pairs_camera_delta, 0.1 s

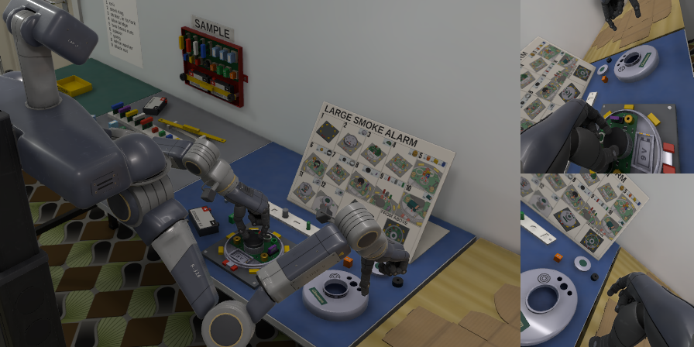R 248 223 1447, 1 85 53, 69 -39 61, 48, tips 15 3 125, 15 90 126, 6 43 74, -10 40 66, -21 39 60. L -16 147 1667, 4 85 52, -100 0 8, 10, tips 15 -29 125, 16 -64 126, 6 -43 74, -10 -40 66, -22 -39 59. Base. Camera 1070, -1 -85 -53

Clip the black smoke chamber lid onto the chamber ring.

R: position x=+1 y=+0 z=+1 rotation rx=-0.1 ry=+0.0 rz=+0.0 thumb thumb_x=+0 thumb_y=+0 thumb_z=+0 index index_x=+0 index_y=+0 index_z=+0 middle middle_x=+0 middle_y=+0 middle_z=+0 ring ring_x=+0 ring_y=+0 ring_z=+0 little little_x=+0 little_y=+0 little_z=+0 | L: position x=+0 y=+11 z=+7 rotation rx=+0.1 ry=-0.2 rz=+0.2 thumb thumb_x=+0 thumb_y=+0 thumb_z=+0 index index_x=+0 index_y=+0 index_z=+0 middle middle_x=+0 middle_y=+0 middle_z=+0 ring ring_x=+1 ring_y=+0 ring_z=+0 little little_x=+0 little_y=+0 little_z=+0 | base forward=+0 left=+0 turn_left=+0.0
